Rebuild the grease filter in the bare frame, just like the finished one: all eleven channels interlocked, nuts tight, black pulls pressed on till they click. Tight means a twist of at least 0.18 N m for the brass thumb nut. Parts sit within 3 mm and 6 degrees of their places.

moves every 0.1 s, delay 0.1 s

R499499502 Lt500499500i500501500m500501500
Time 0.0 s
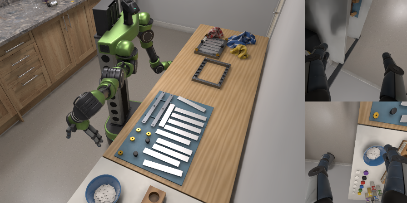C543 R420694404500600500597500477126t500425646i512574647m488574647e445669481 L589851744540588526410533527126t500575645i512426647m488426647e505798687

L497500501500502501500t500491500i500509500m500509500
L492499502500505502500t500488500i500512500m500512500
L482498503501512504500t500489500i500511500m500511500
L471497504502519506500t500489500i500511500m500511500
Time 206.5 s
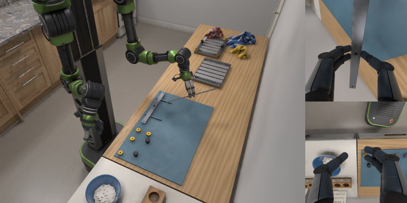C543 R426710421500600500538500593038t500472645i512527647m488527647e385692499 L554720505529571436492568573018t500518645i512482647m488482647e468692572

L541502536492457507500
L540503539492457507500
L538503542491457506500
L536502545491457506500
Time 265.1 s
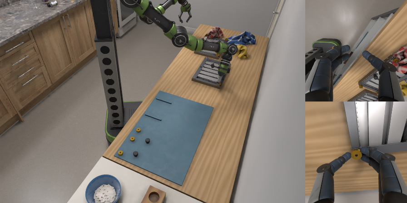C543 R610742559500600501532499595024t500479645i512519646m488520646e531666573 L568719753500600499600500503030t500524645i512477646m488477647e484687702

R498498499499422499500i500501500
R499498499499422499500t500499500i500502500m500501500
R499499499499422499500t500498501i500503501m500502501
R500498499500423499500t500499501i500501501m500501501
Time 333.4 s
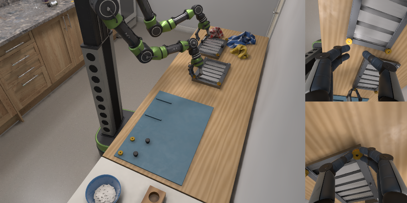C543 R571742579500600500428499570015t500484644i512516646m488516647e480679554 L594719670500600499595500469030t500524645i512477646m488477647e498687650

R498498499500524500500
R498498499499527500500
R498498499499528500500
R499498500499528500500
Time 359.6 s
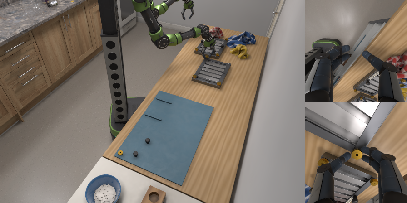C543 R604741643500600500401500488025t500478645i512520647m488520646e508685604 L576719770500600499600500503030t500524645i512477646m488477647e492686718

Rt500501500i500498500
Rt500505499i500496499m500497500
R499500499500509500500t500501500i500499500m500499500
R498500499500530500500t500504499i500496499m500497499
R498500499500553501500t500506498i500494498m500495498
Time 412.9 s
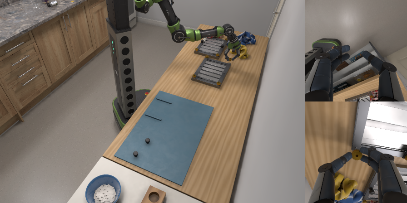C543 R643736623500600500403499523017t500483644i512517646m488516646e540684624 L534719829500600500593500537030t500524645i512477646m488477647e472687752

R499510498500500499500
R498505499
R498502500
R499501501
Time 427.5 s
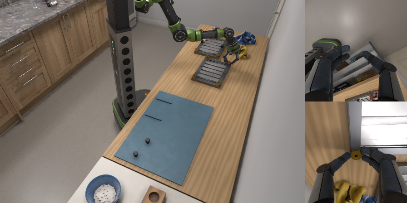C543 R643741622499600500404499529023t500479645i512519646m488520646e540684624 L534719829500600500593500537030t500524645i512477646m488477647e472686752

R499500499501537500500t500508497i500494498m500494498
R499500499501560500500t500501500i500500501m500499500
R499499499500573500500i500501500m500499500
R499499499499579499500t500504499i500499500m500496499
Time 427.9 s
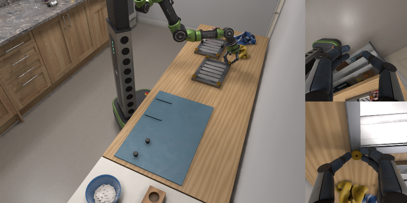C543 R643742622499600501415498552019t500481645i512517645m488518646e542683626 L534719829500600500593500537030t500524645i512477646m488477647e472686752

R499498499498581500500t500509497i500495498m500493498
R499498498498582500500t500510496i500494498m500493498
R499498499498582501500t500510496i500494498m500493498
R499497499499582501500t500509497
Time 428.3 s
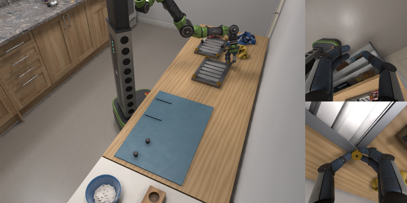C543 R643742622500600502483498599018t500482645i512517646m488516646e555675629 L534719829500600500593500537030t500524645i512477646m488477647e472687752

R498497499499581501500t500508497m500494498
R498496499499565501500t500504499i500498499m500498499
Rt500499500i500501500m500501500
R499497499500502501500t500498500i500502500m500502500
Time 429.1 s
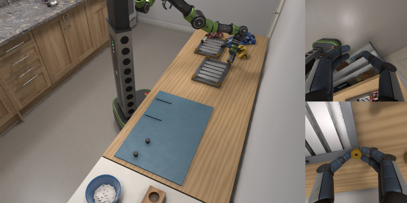C543 R644742622500600501550499587024t500479645i512520646m488519646e568663629 L534719829500600500593500537030t500524645i512477646m488477647e472687752

R498498499499419499500i500502501m500503501
R499498499499418499500t500498501
R500499499499418498500t500500501i500500501m500500501
R500499499499419498500t500501500i500499500m500498500
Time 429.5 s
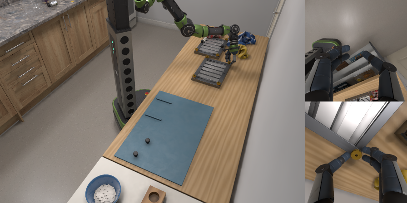C543 R643742622499600502467498594028t500477645i512523646m488522647e552676629 L534719829500600500593500537030t500524645i512477646m488477647e472687752

R500499499500422498500t500501500m500499500
R501498499500436497500t500503499i500498499m500497499
R502498499500458497500t500506499i500495499m500495499
R502498499t500501500i500499500m500498500
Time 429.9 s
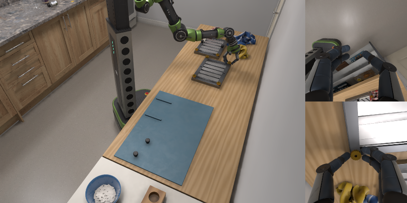C543 R643742622498600500408498539026t500478645i512522646m488521647e542683625 L534719829500600500593500537030t500524645i512477646m488477647e472687752

Rt500499501m500501501
Rm500502500
hold
hold
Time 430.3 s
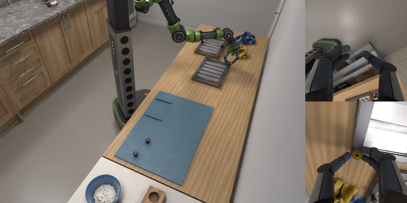C543 R644742622500600500402500522024t500479645i512520646m488520647e540684624 L534719829500600500593500537030t500524645i512477646m488477647e472686752

Rt500502499m500499499
R499499499501504500500t500505498i500497499m500496499
R499500499501523500500t500501499i500500501m500499500
R499500499500544500500t500504499i500497499m500497499
R499500499500563500500t500507498i500495499m500494499
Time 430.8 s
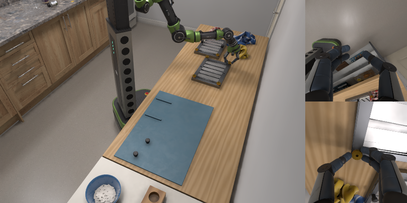C543 R644742622500600501404500527021t500481644i512519646m488520646e540684624 L534719829500600500593500537030t500524645i512477646m488477647e472687752

R499499499499574500500t500509497i500493498m500493498
R499498499499579500500
R499498499498581500500t500509497m500494498
R499498499498582500500
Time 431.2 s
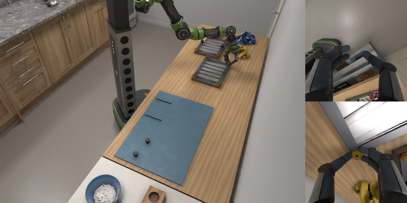C543 R643742622499600502445498583017t500483644i512516645m488517646e548679628 L534719829500600500593500537030t500524645i512477646m488477647e472686752

R499498499498582500500i500495499
R499498500499582501500i500495498
R499498500499580501500t500507498m500495499
R498497499499562501500t500503499i500498499m500498499
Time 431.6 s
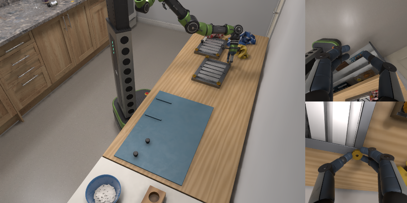C543 R643742622501600501528499596017t500483644i512517646m488517645e563668630 L533719829501600500593500537030t500524645i512477646m488477647e472687752

Rt500500499i500501500m500501500
R499498498500499501500t500499499i500502500m500503500
R500498499501463500500t500497500i500503500m500504500
R500498499501437500500i500503500
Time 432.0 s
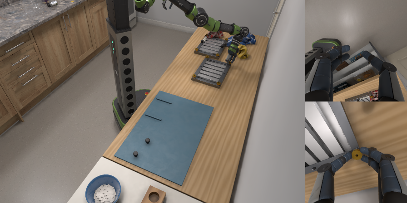C543 R643742622500600500568500573020t500481644i512518645m488518645e572659629 L534719829500600500593500537030t500524645i512477646m488477647e472687752

R499498499500424500500
R498498499499420500500
R498499499499419500500t500499500i500501500
R498499500499418499500i500501500m500501500
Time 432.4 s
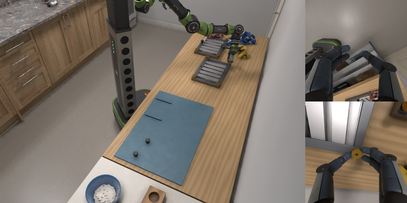C543 R644742622500600502508498600025t500479644i512521646m488521646e560671630 L533719829500600500593500537030t500524645i512477646m488477647e472687752

R499499499499418499500t500499501i500500501m500500501
R500499499499419498500t500500501
R500499499500422497500t500499501i500500501m500500501
R501498499500438497500t500500501
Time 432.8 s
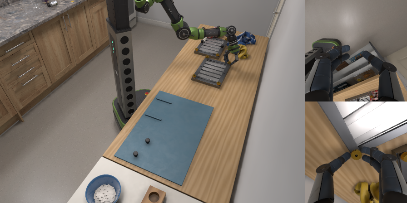C543 R643742622498600501429498570026t500478645i512521646m488522646e546681627 L534719829500600500593500537030t500524645i512477646m488477647e472687752

Rt500504499i500497499m500497499
R502498500501496498500t500504500i500496500m500496500
R500500500501529499500t500503499i500497499m500497499
R499500499501554500500t500506498i500495499m500495499
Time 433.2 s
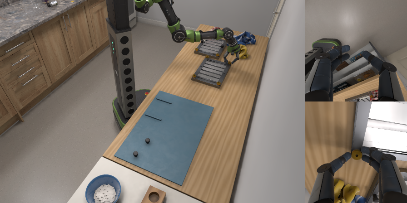C543 R644741622500600500404500527022t500480645i512520646m488520646e540684624 L534719829500600500593500537030t500524645i512477646m488477647e472686752

R499500499500569500500t500509497i500493498m500493498
R499499499499577499500
R499498499498580499500t500509497m500493498
R499498499498582500500i500495499m500493498
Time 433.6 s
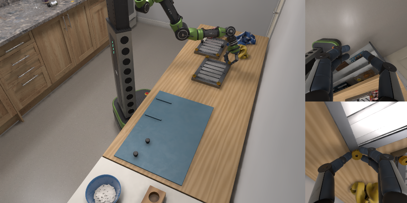C543 R643742622499600502438498578017t500482644i512516645m488518646e547680627 L534719829500600500593500537030t500524645i512477646m488477647e472686752

R499498499499582500500
R499498499499582501500
R499498499499582501500t500507498m500495499
R498498499499571502500t500504499i500497499m500497499
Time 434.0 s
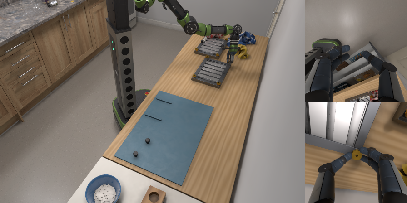C543 R643742622501600501530498595016t500482644i512516646m488516646e566665629 L533719829501600500593500537030t500524645i512477646m488477647e472687752

R498497499499549501500t500501500i500499500m500501500
R498498498500516501500t500499500i500502500m500502500
R499498498500478500500t500498500i500503500m500503500
R500499499501448500500t500497500i500504500m500504500
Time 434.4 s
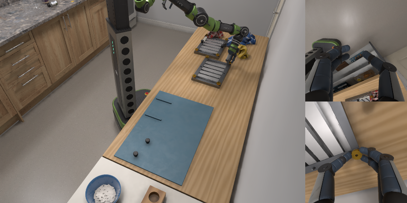C543 R643742622501600500572500570019t500481645i512517646m488518646e574656629 L534719829500600500593500537030t500524645i512477646m488477647e472687752

R499498499501430500500
R498498499500422500500t500498499
R498498499499419500500i500502500
R499499499498418499500t500499500i500502500m500501500
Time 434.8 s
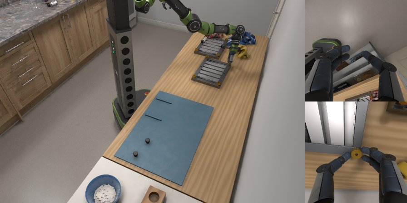C543 R644742622500600502519498598025t500478645i512520646m488521646e562669629 L534719829500600500593500537030t500524645i512477646m488477647e472687752

R499499499499418499500t500499501m500501500
R499499499499419498500t500498501
R500499500500421498500t500502500i500497500m500498500
R501498499500428497500t500504500m500496500
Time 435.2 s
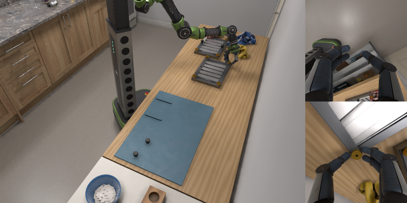C543 R643742622498600501436498577028t500477645i512522646m488522646e547680627 L534719829500600500593500537030t500524645i512477646m488477647e472687752

R502498499500450497500i500496500
R501499499500477497500t500500501i500501500m500500501
R500499500501513498500t500504499i500497500m500498500
R499500499501542499500t500507498i500495499m500494499
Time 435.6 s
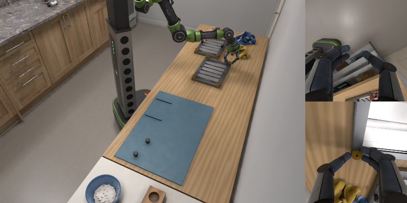C543 R644742622499600500404499526023t500480645i512519646m488520646e540683624 L534719829500600500593500537030t500524645i512477646m488477647e472686752

R499500499501563500500t500511496i500491498m500491497
R499499499500574500500t500508497i500495498m500494498
R499499499499580500500t500508497i500496499m500494498
R499498499498582500500i500496499
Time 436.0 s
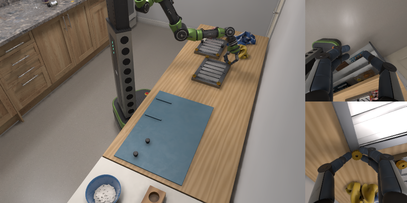C543 R643742622499600502429498571018t500482644i512516646m488518646e545681627 L534719829500600500593500537030t500524645i512477646m488477647e472686752

R499498499498582500500t500509498i500495499m500492498
R499498500498582500500t500509497i500494498
R500498500499582501500
R499498499499580501500t500507498i500495499m500494498
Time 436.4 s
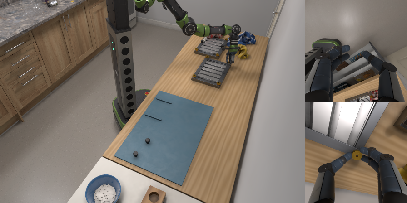C543 R643742622501600502508498600018t500482645i512516646m488518646e559671629 L533719829500600500593500537030t500524645i512477646m488477647e472686752

R499498499499561502500t500503499i500499500m500498499
R498498498499535502500t500499500i500501500m500501500
R498498499500496501500t500498500i500503500m500503500
R499498499501462500500t500497500i500503500m500505500
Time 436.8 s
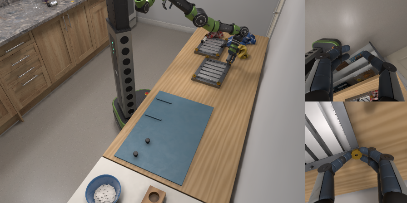C543 R643742622501600500570500571019t500481645i512517646m488517646e574656629 L534719829500600500593500537030t500524645i512477646m488477647e472686752

R498498499501438500500t500497500i500503500m500505500
R498498499500426500500
R498498499499421500500i500502500
R498498499498419499500t500499500i500502500m500501500
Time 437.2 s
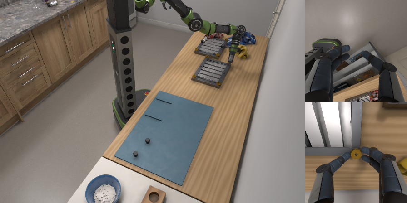C543 R644742622500600502529498596027t500477645i512520646m488522646e564667629 L534719829500600500593500537030t500524645i512477646m488477647e472687752

R499499499498418499500i500502500
R499499499499418498500t500501501i500499501m500499501
R500499499499420498500t500502500i500499500m500499500
R500498499500422498500t500501500i500499500m500499500
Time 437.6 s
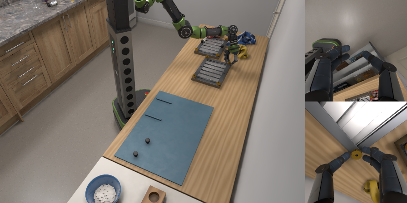C543 R643742622498600501445498584029t500477645i512522646m488523646e549679628 L534719829500600500593500537030t500524645i512477646m488477647e472687752

R501498499500438497500t500503499i500498499m500498499
R502498499500460497500t500506498i500495499m500495499
Rt500509497i500493498m500493498
Rt500507498
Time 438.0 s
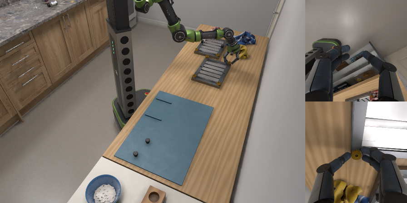C543 R644742622500600500403500525021t500481644i512519646m488519646e540684624 L534719829500600500593500537030t500524645i512477646m488477647e472686752

Rt500496502i500503501m500502501
Rt500494502
Rt500495502m500503501
Rt500503500i500498500m500498500
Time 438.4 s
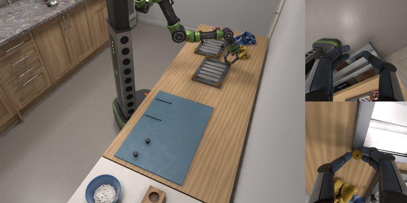C543 R644742622500600500402500521023t500480645i512519646m488520646e540684624 L534719829500600500593500537030t500524645i512477646m488477647e472686752

R499500500500501500500t500509497i500494498m500494498
R498500500500515500500t500512496i500491498m500491498
R498500499501536501500m500492498
R498499499501557501500t500508497
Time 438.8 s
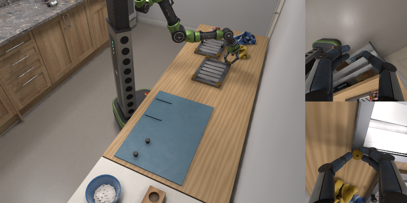C543 R644742622500600500403500524018t500483644i512517646m488519646e540684624 L534719829500600500593500537030t500524645i512477646m488477647e472687752

R498499499500570500500
R499499499499577500500t500507498
R499499499498581500500i500496499m500495499
R499499499498582500500t500506498m500496499
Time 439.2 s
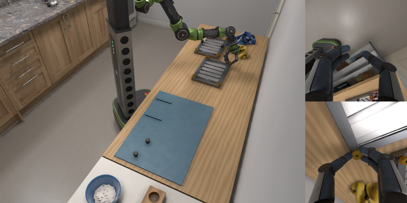C543 R643742622499600502437498578017t500483644i512516646m488517646e546680627 L534719829500600500593500537030t500524645i512477646m488477647e472686752

R499499499498582500500
R499499499498582501500t500505499i500497499
R499499500499582501500m500497499
R499498499499571502500t500503499i500498499m500498499
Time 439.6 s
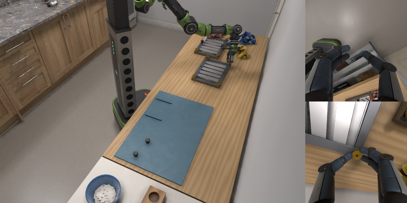C543 R643742622501600501519498598017t500483644i512516646m488517646e562669630 L533719829501600500593500537030t500524645i512477646m488477647e472686752

R498498499499549502500t500501499i500500501m500501500
R499498498500516501500t500500499i500502500m500502500
R499498498500479500500t500498499i500503500m500504500
R499498498501449500500t500497500i500504500m500505500
